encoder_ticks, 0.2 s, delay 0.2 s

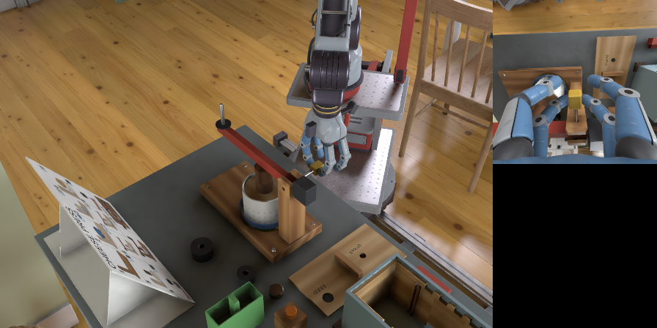R joints -8 19 110 -1 50 -46, 779 63 214, 2 -1 -100, 58 82 0, 38, tips 18 -27 146, 18 27 147, -18 16 149, -18 -17 149. Torso joints 404. Base. Camera 1705 223 1087, -69 -26 -68, -30 95 -5
1961,2266,3298,2035,2616,1521,38,18,-27,146,18,27,147,-18,16,149,-18,-17,149,404,0,0,2048

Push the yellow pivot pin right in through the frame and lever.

1981,2289,3263,2034,2629,1501,38,18,-27,146,18,28,146,-18,3,145,-18,-4,145,404,0,0,2048
